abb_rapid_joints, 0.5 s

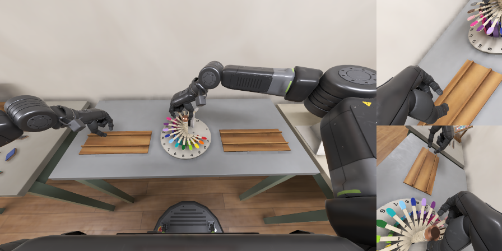R joints 98 25 -98 93 104 -48 -14, 465 30 992, 0 0 -100, 21 98 0, 36, tips 12 9 124, 15 77 126, 6 44 74, -10 40 66, -21 39 59. L joints 101 88 -103 125 76 -52 22, 401 335 974, 0 0 -100, -94 34 0, 9, tips 15 -30 124, 15 -64 126, 7 -43 74, -10 -40 66, -21 -39 59. Torso joints 305. Base. Head 0 49. Camera 87 1 1391, 64 0 -77, 0 -100 0
T_ROB_R: MoveAbsJ [98.5,25.3,-98.3,93.4,104.2,-48.3,-14.4], vmax, fine, tool0;
T_ROB_R: g_MoveTo 36.0;
T_ROB_R: Set_thumb [11.9,9.3,124.4];
T_ROB_R: Set_index [15.2,76.7,125.6];
T_ROB_R: Set_middle [6.0,43.8,74.1];
T_ROB_R: Set_ring [-9.6,40.4,66.0];
T_ROB_R: Set_little [-21.4,39.2,59.4];
T_ROB_L: MoveAbsJ [101.4,87.7,-102.8,124.6,75.6,-51.9,21.6], vmax, fine, tool0;
T_ROB_L: g_MoveTo 8.9;
T_ROB_L: Set_thumb [15.0,-29.6,124.3];
T_ROB_L: Set_index [15.2,-63.8,125.6];
T_ROB_L: Set_middle [6.6,-43.3,73.8];
T_ROB_L: Set_ring [-9.8,-40.3,65.7];
T_ROB_L: Set_little [-21.4,-38.9,59.1];
Set_torso [304.9];
Set_base [0.0,0.0,0.0];
Set_head [-0.2,48.6];

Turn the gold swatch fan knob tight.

T_ROB_R: MoveAbsJ [98.5,22.3,-98.3,92.4,103.0,-47.8,-11.7], vmax, fine, tool0;
T_ROB_R: g_MoveTo 21.7;
T_ROB_R: Set_thumb [19.7,16.3,124.4];
T_ROB_R: Set_index [15.2,76.6,125.6];
T_ROB_R: Set_middle [6.0,43.9,74.3];
T_ROB_R: Set_ring [-9.7,40.3,65.5];
T_ROB_R: Set_little [-21.2,38.5,58.7];
T_ROB_L: MoveAbsJ [101.3,87.5,-102.9,124.3,75.7,-51.8,21.5], vmax, fine, tool0;
T_ROB_L: g_MoveTo 9.1;
T_ROB_L: Set_thumb [14.3,-30.1,124.3];
T_ROB_L: Set_index [15.0,-63.7,125.6];
T_ROB_L: Set_middle [6.5,-43.3,73.9];
T_ROB_L: Set_ring [-9.7,-40.3,65.2];
T_ROB_L: Set_little [-21.3,-39.0,59.1];
Set_base [-0.3,-0.1,0.0];
Set_head [-0.1,48.5];
